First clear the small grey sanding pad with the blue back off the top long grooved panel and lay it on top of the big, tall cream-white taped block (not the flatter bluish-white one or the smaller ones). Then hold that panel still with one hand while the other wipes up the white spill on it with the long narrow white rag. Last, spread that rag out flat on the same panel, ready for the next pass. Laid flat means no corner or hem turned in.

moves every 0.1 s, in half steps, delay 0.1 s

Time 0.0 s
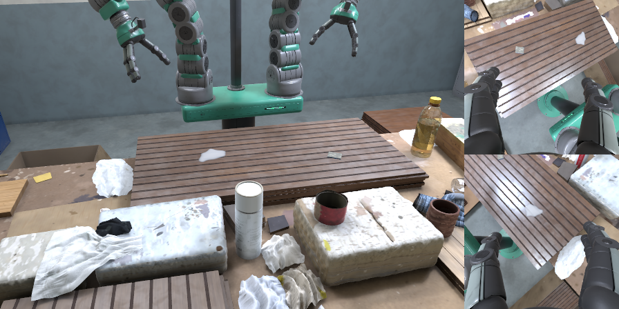C529 R434574526549585480451508413126t500425646i512574647m488574647e408501600 L586568569467583456408482535126t500575645i512426647m488426647e595495660

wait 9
L501502498t500499500i500501500m500501500
L507512485503494500500t500494500i500506500m500506500
L515522471507486501500t500488500i500512500m500512500
L524538453510476500500t500488500i500512500m500512500
L531550438513468500500t500490500i500511500m500511500
L536560429516464502500t500493500i500511500m500511500
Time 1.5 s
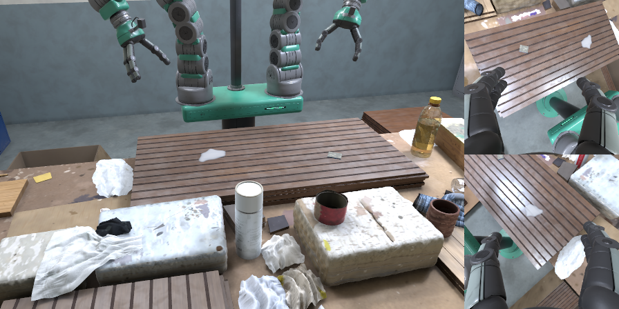C529 R434574526549585480451508413126t500425646i512574647m488574647e408501600 L590574561472586457404480522108t500563646i512438647m488438647e593495647

L535562423516462502500t500495500i500511500m500511500
L531564425516458500500t500495500i500511500m500511500
L523568429518456499500t500494499i500511498m500511498
L519570431520454500500t500493500i500511494m500511494
L512572433518452499500t500492499i500512489m500512489
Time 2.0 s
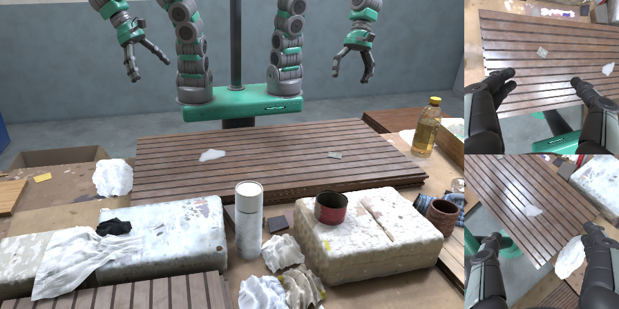C529 R434574526549585480451508413126t500425646i512574647m488574647e408501600 L599592542485592464404478482083t500554646i512454646m488454646e588499616

L505570438518452499500t500491499i500512486m500512486
L499566443518454499500t500491495i500504493m500504493
L490568451519454502500t500491493i500504494m500504494
L481568457519454502500t500491489i500501497m500501497
L474564462518454499500t500494493
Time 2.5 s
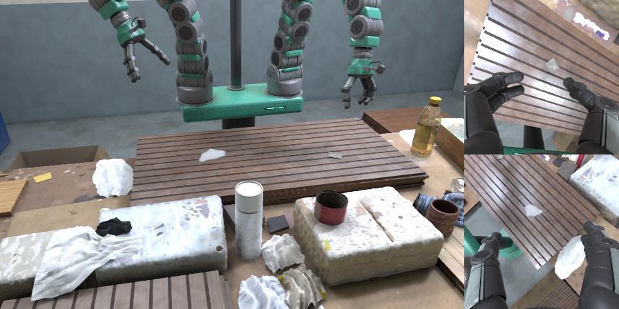C529 R434574526549585480451508413126t500425646i512574647m488574647e408501600 L599610527497598479422484440057t500541640i512467633m488467633e576512588

L468562467518454499500t500496494
L460562473519454502500t500497496
L455562477519456502500t500497497i500501500m500501500
L457566484516460502500t500498501i500503499m500503499
L464574484513466503500t500501501i500500499m500500499
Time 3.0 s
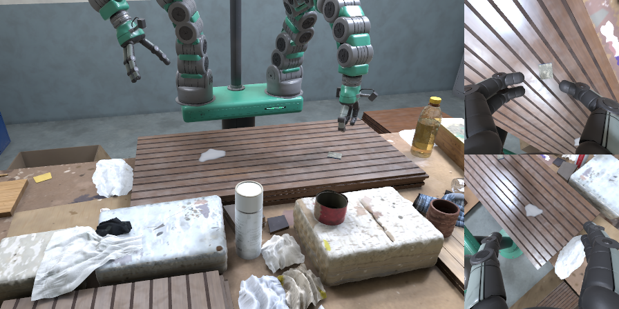C529 R434574526549585480451508413126t500425646i512574647m488574647e408501600 L589627520502600497454498411049t500534631i512468631m488468631e566528571

L479578491509480502500t500500498i500499500m500499500
L491576498
L499562502
L500542500
L500520500
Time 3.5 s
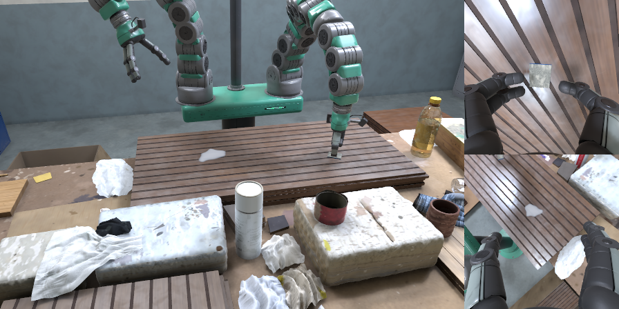C529 R434574526549585480451508413126t500425646i512574647m488574647e408501600 L585645518501600503465503406048t500534630i512468630m488468630e566538564

L500506500
hold
hold
hold
hold
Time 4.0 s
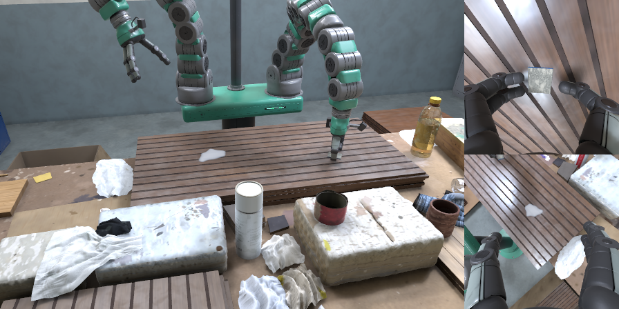C529 R434574526549585480451509413126t500425646i512574647m488574647e408501600 L585648518501600502465503406049t500534630i512468631m488468631e566540563

L500502500
L500506503500498500500
L499508504
L499510502
L500510500
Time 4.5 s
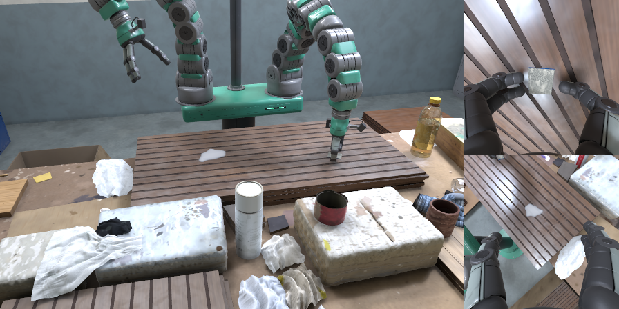C529 R434574526549585480451508413126t500425646i512574647m488574647e408501600 L585649519501600502465503406049t500534630i512468631m488468631e566540563

L500506500
L500500500
hold
hold
hold
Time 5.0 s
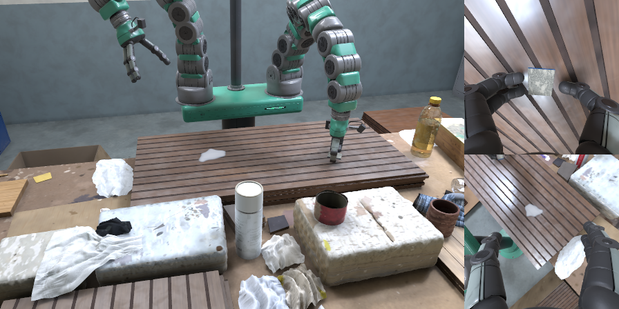C529 R434574526549585480451509413126t500425646i512574647m488574647e408501600 L584650519501600502465502406049t500533629i512468631m488468631e566541563

hold
Lt500499500
hold
hold
L500498500i500501500m500501500
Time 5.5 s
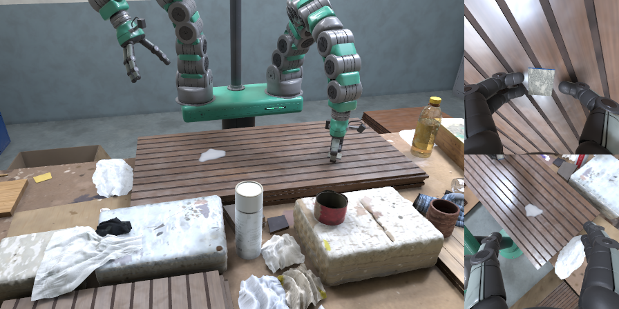C529 R434574526549585480451509413126t500425646i512574647m488574647e408501600 L584650519501600502465502406048t500533629i512468631m488468631e566541563

Lt500496500i500505500m500505500
hold
Li500505500m500505500
Lt500494500i500505500m500505500
Li500505500m500505500
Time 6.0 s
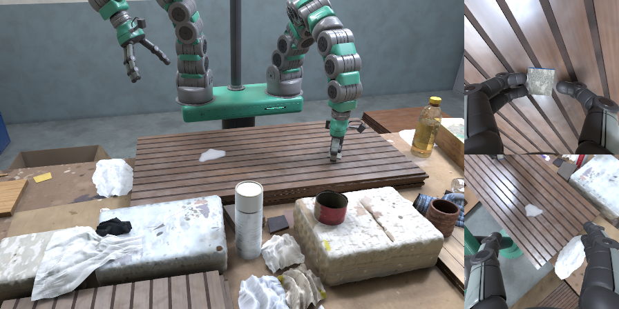C529 R434574526549585480451509413126t500425646i512574647m488574647e408501600 L584650519501600502465503406040t500529629i512472631m488472631e566540563

Li500505500m500505500
Lt500498500i500505500m500505500
Lt500502500i500501500m500501500
Lt500500499i500501499m500501499
Lt500498498i500501499m500501499
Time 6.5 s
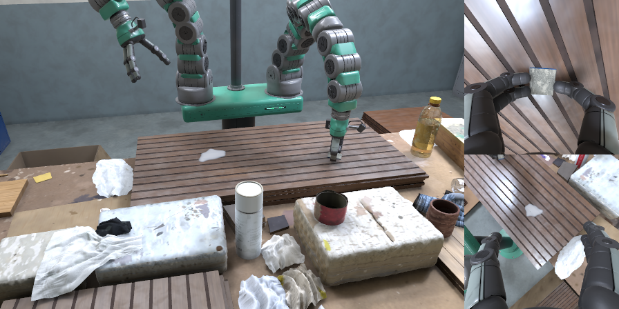C529 R434574526549585480451509413126t500425646i512574647m488574647e408501600 L584650519501600502465502406032t500526630i512477631m488477631e566540563

L500498500t500496499i500503499m500503499
L500492500
L500474500t500496499i500504499m500504499
L500454500
L500460500i500504499m500504499
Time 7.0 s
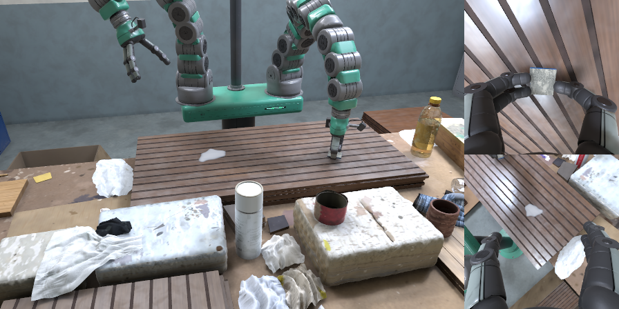C529 R434574526549585480451509413126t500425646i512574647m488574647e408501600 L584646519501600502465502406031t500526630i512478630m488478630e566537565

L500482500500500500500
hold
hold
L502490484497508498500
L503476464494516495500
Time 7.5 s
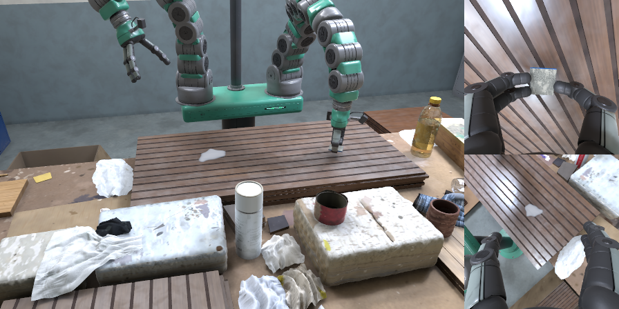C529 R434574526549585480451508413126t500425646i512574647m488574647e408501600 L585642519501600502465502406031t500526630i512478631m488478631e566536566

L506464441491526493500
L509456421486534492500
L513454406485540490500
L514460401484542488500
L512468397483542489500
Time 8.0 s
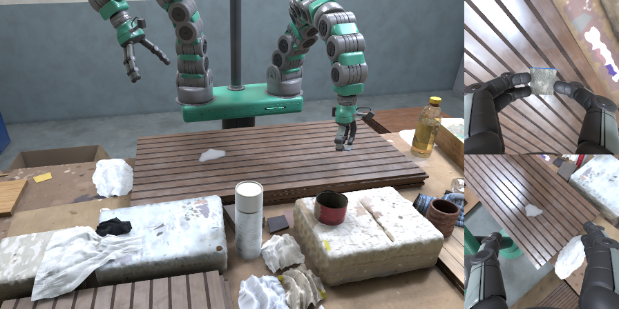C529 R434574526549585480451508413126t500425646i512574647m488574647e408501600 L587631498508599490439497421031t500526630i512478631m488478631e569536560

L512472395483542489500
L513478393483542489500
L513484393483542489500
L511490392482544491500e540554455
L511496392482544491500e528552448
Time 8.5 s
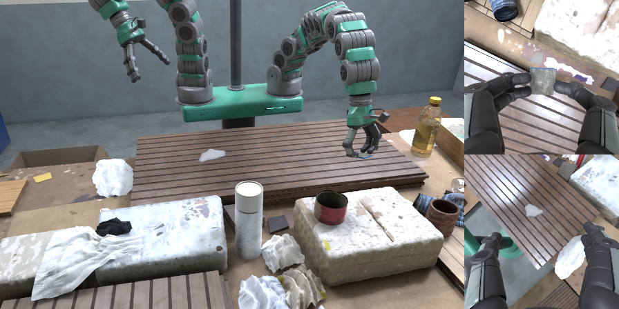C529 R434574526549585480451508413126t500425646i512574647m488574647e408501600 L590624472511596475415496447031t500526630i512478631m488478631e578545552

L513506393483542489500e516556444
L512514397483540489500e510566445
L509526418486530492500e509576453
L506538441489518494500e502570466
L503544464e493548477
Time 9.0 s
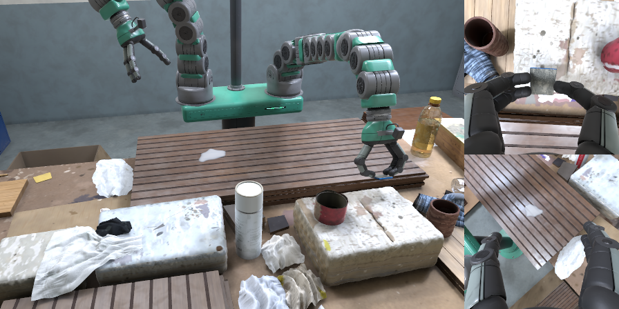C529 R434574526549585480451508413126t500425646i512574647m488574647e408501600 L594626446507591459402499481031t500526630i512478631m488478631e585564537

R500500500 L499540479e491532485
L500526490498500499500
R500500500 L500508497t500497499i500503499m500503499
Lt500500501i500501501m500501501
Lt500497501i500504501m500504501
